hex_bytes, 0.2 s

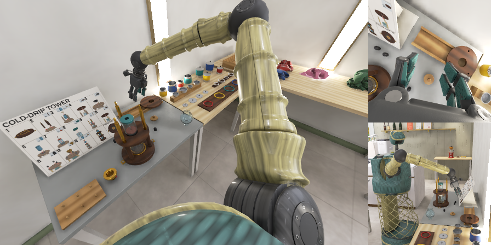R -286 467 748, -31 94 17, 47 0 88, 62. Camera 670, 0 68 73, 100 0 0

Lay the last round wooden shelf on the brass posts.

84D9809BB8068797FD67B
